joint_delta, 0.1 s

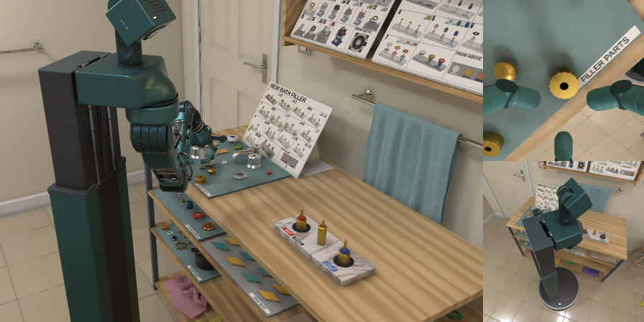R joints -101 37 94 -27 -99 -148, 29 507 77, 0 0 -100, -53 -85 0, 48, tips 0 -32 136, 28 16 136, -28 16 136. Torso joints 558. Base. Camera 583 -1114 899, -21 88 -42, 97 24 1

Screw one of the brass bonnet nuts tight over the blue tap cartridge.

R500497498500504502501t500500500i500500500m500500500 B500500500
